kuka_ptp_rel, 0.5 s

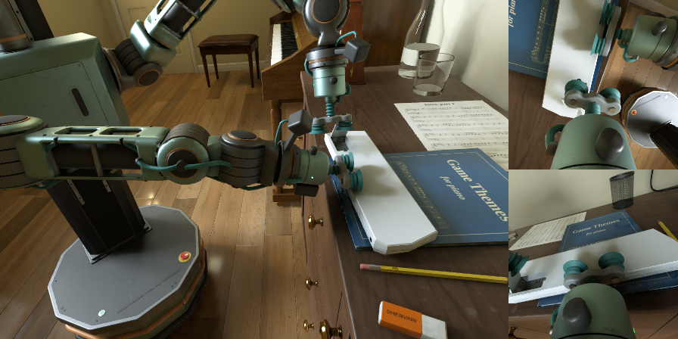R joints 91 -24 78 31 9 3 103, 722 311 505, 63 74 -24, 76 -65 -1, 40. L joints 141 34 29 83 42 -39 102, 635 352 532, 29 -19 -94, -64 -77 -4, 40. Torso joints 429. Camera 894 -29 782, -64 49 -59, 65 75 -8

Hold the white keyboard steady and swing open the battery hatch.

R: PTP_REL {A1 -0.01, A2 0.08, A3 0.02, A4 0.09, A5 -0.03, A6 0.00, A7 0.01}
L: PTP_REL {A1 5.61, A2 4.40, A3 -2.20, A4 6.22, A5 1.80, A6 1.82, A7 -1.60}
